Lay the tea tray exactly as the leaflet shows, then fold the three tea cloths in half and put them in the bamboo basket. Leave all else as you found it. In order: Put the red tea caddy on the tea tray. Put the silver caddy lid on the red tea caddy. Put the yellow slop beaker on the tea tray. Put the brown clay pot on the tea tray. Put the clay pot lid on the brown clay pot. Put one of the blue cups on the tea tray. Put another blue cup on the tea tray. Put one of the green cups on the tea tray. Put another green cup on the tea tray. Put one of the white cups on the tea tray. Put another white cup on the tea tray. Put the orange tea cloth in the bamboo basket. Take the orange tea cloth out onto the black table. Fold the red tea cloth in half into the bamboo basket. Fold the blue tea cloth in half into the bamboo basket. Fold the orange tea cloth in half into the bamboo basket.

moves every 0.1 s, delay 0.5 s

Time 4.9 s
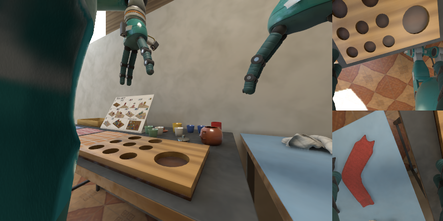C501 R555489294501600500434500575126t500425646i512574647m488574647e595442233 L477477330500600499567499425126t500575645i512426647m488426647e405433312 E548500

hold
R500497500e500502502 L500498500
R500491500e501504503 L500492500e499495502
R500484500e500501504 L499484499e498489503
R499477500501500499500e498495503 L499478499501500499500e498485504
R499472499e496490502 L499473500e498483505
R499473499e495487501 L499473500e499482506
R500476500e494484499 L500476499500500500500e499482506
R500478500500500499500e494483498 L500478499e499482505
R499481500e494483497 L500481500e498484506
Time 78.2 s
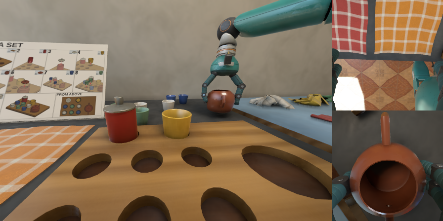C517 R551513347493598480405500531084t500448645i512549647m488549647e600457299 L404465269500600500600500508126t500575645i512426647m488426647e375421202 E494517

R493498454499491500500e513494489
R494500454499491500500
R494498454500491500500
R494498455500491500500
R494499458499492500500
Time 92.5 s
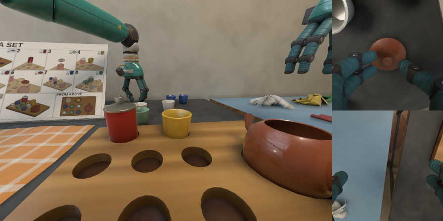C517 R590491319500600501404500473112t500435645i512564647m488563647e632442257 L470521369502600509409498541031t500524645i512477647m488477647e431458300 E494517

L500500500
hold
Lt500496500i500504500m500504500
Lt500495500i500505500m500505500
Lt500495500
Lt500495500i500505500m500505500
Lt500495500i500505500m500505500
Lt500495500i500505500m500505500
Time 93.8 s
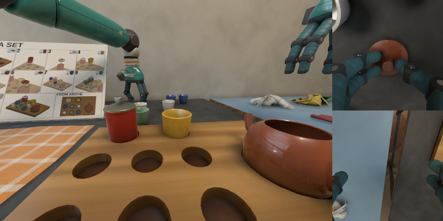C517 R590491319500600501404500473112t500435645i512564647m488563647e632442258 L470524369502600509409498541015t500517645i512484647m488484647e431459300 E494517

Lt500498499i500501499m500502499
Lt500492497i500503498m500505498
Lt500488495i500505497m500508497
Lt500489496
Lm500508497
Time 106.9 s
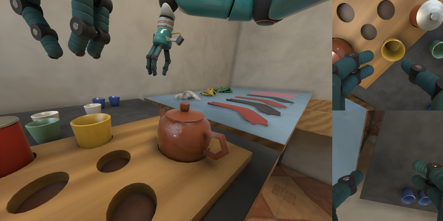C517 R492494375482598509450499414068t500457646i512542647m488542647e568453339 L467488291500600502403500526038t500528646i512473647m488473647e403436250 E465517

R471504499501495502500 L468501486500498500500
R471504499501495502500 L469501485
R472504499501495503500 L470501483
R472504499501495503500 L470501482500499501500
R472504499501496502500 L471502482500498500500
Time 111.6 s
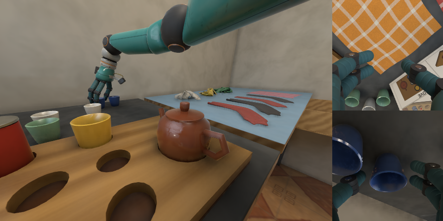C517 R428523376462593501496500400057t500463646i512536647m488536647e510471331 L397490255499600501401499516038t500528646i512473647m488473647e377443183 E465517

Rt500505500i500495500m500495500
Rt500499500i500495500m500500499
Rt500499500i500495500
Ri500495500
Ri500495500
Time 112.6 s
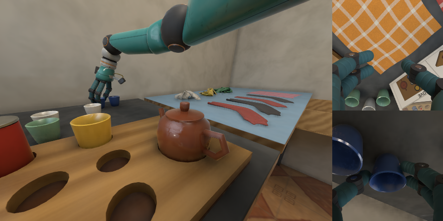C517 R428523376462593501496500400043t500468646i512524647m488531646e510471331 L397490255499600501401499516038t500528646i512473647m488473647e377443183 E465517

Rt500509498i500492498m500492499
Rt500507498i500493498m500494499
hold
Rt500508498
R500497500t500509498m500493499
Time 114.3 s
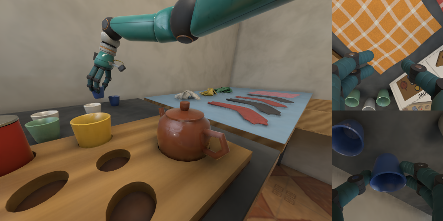C517 R431507372462593501496500400040t500471646i512524647m488530647e519462336 L397490255499600501401499516038t500528646i512473647m488473647e377443183 E465517

R506492455499508499500t500508498i500494498e507492501
R506492455499507499500e504491500
R506493455499507500500t500509498i500493498m500493498e499491499
R506493456499508500500t500508498i500494498
R506493456500508500500t500509497i500493498
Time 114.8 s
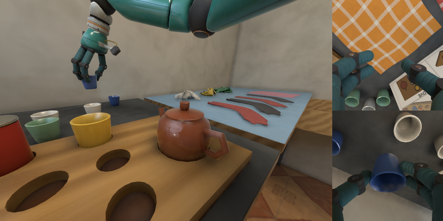C517 R435497352463593507483501402040t500471646i512524647m488530647e530460339 L397490255499600501401499516038t500528646i512473647m488473647e377443183 E465517

R507493455500508499500t500508498i500494499m500494499
R507493455499508499500
R508495456499507500500
R509496456500507500500
R510498456500506500500
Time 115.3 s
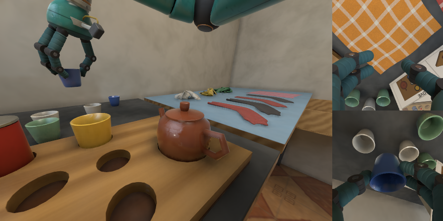C517 R439494327464593512468500405040t500470646i512524646m488530646e529455339 L397490255499600501401499516038t500528646i512473647m488473647e377443183 E465517

R510499456499506500500e480490490
R511500456499506499500e477488487
R512500457500505499500
R512501457500505500500
R512502458499505500500
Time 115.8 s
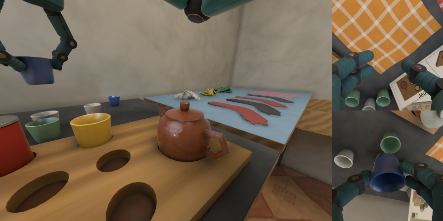C517 R443490302466592518455501411040t500471645i512524647m488530646e520451335 L397490255499600501401499516038t500528646i512473647m488473647e377443183 E465517

R511504461499505500500
R509510466500504500500
R507517475500503499500
R504523486
R502525494
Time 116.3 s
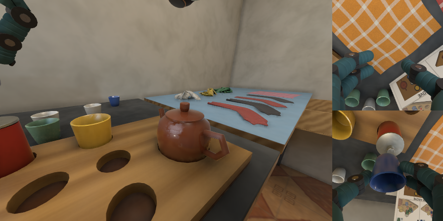C517 R449491278468592521446501416040t500471645i512524647m488530646e507445327 L397490255499600501401499516038t500528646i512473647m488473647e377443183 E465517

R501524497
R501521498
R500517499
R500512499
R500509500
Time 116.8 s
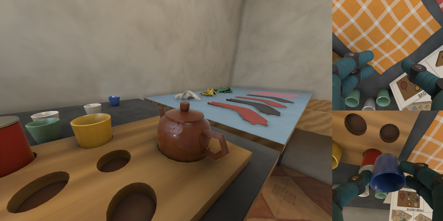C517 R453500264470593523441501419040t500471645i512524647m488530646e497449321 L397490255499600501401499516038t500528646i512473647m488473647e377443183 E465517

R500506500
hold
hold
hold
R500501500
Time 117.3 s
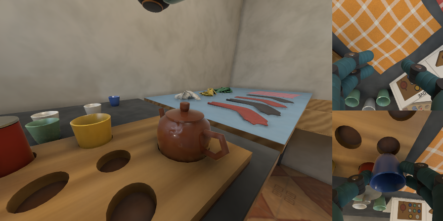C517 R453509264470593522442501419040t500471645i512524647m488530646e496454321 L397490255499600501401499516038t500528646i512473647m488473647e377443183 E465517

R500503500
R500504499
R500505499
R500505499
R501504499
R500504499
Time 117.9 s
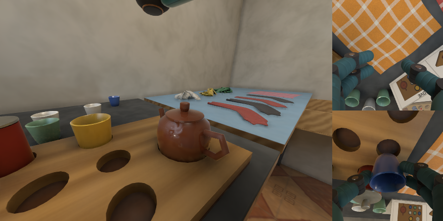C517 R453511264470593522442501419040t500471645i512524647m488530646e496455321 L397490255499600501401499516038t500528646i512473647m488473647e377443183 E465517

R500505500
R500505500
R500504500
R500504500
R500505500
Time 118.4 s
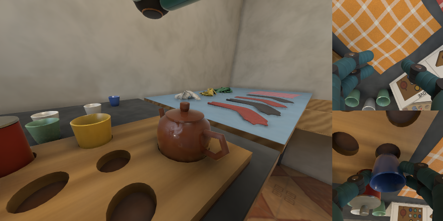C517 R453513263470593522442501419040t500471645i512524647m488530646e495457320 L397490255499600501401499516038t500528646i512473647m488473647e377443183 E465517

R500505500
R500504500
R500504500
R500505500
R500505500
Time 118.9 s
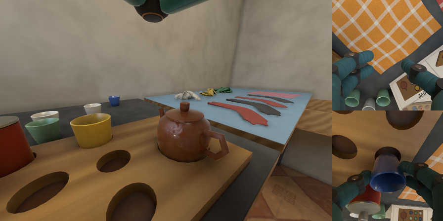C517 R453516263470593522442501419040t500471645i512524647m488530646e495458320 L397490255499600501401499516038t500528646i512473647m488473647e377443183 E465517

R500504500
R500504500
R500505500
R500505500
R500505500
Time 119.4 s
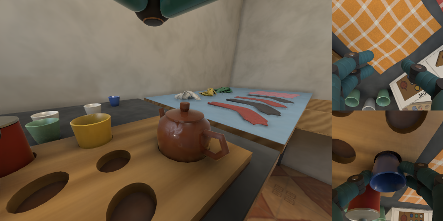C517 R453519263470593522442501419040t500471645i512524647m488530646e495460320 L397490255499600501401499516038t500528646i512473647m488473647e377443183 E465517

R500504500
R500499500t500509498i500493498m500492498
hold
hold
hold
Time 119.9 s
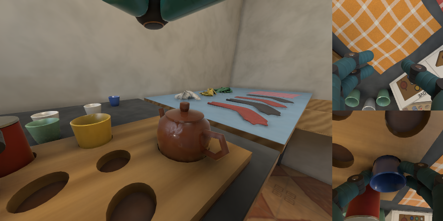C517 R454521263470593522442501419039t500470645i512524647m488530646e495462320 L397490255499600501401499516038t500528646i512473647m488473647e377443183 E465517

hold
hold
Rt500505499i500496499m500496499
Rt500501500i500499500m500499500
Rt500499500i500501500m500501500
Rt500497500i500503500m500503500
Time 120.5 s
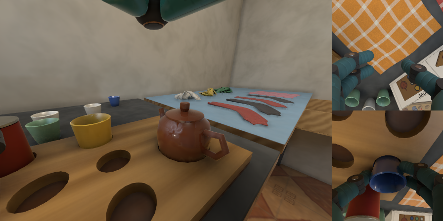C517 R454521263470593522442501419039t500470645i512524647m488530646e495461320 L397490255499600501401499516038t500528646i512473647m488473647e377443183 E465517

Rt500496500i500504500m500504500
Rt500493500i500511500m500507500
Rt500493500i500513500m500508500
Rm500505500
Rt500497500
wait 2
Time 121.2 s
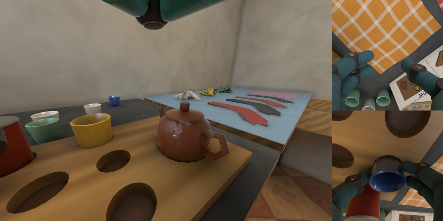C517 R454521263470593522442501419049t500466646i512529647m488534646e495461320 L397490255499600501401499516038t500528646i512473647m488473647e377443183 E465517

hold
R500496500t500497500i500503500m500504501
R500490500
R500484500t500497500m500503500
R500479500
R500474501
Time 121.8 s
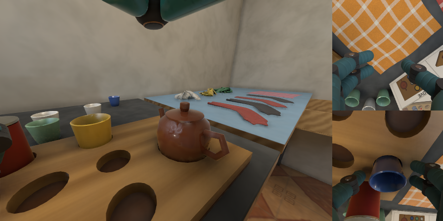C517 R454521263470593522442501419061t500460646i512539647m488538646e495461320 L397490255499600501401499516038t500528646i512473647m488473647e377443183 E465517

R500469501
R499464505
R499463511500501500500
R498471524499502500500
R496482537499503499500
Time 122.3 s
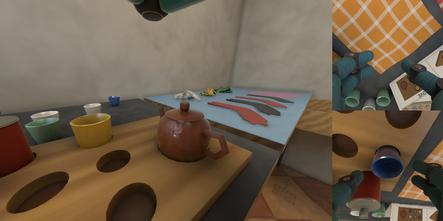C517 R454511263470593522442501419067t500457646i512541647m488542647e495455320 L397490255499600501401499516038t500528646i512473647m488473647e377443183 E465517

R495491544499503499500
R495496545499503499500
R495498546499503499500
R495498547500503499500
R495499546500503499500
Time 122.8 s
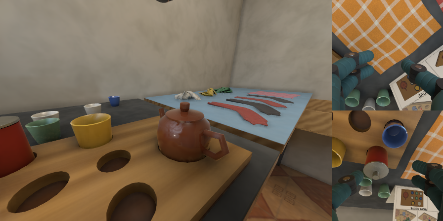C517 R453495273471593522439500421068t500457646i512541647m488542646e504447326 L397490255499600501401499516038t500528646i512473647m488473647e377443183 E465517

R495500545499503499500e522502509
R495500546499503500500
R496501547499503500500
R496502546500503500500
R496503546500503500500
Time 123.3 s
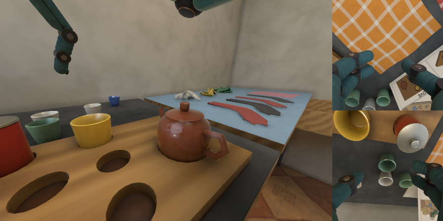C517 R450493299475594522435500424068t500457646i512541647m488542646e520451335 L397490255499600501401499516038t500528646i512473647m488473647e377443183 E465517

R496504545500502499500
R497504546500502499500
R497505546500503500500
R497505546e503500501
R496504545500502500500
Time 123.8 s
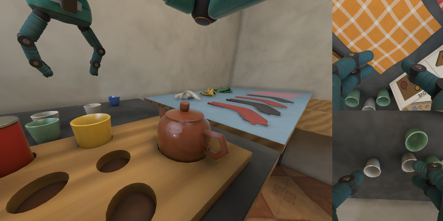C517 R448494324477595521431499428068t500457646i512541647m488542646e530453339 L397490255499600501401499516038t500528646i512473647m488473647e377443183 E465517

R496504545500503500500
R497505545
R497505544500502500500
R497505541500502500500
R497505538501502500500
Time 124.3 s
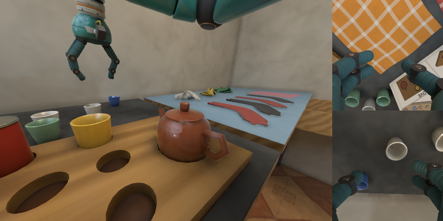C517 R446496350479595521428499431068t500457646i512541647m488542646e532455339 L397490255499600501401499516038t500528646i512473647m488473647e377443183 E465517

R496506533501502500500
R496509528500502500500
R496514521
R496517514
R496517508
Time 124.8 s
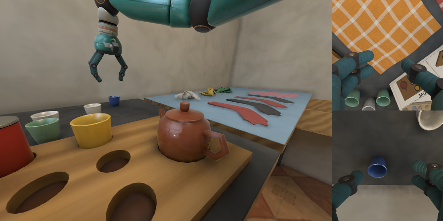C517 R445499374480596521425499433068t500457646i512541647m488542646e526457338 L397490255499600501401499516038t500528646i512473647m488473647e377443183 E465517

R497515504
R498512502
R499508502
R499504501
hold
